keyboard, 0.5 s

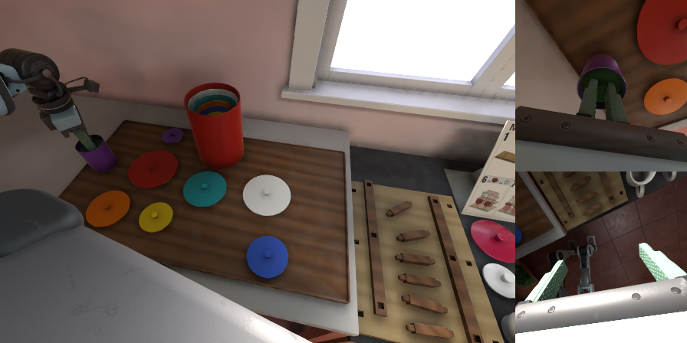R 355 226 -19, 0 100 0, 92 0 -40, 110. L -457 452 453, 0 100 0, 59 0 -81, 14. Base. Head 24 52. Camera 543, 0 79 62, 100 0 0

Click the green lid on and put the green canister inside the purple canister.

L> f1 z15
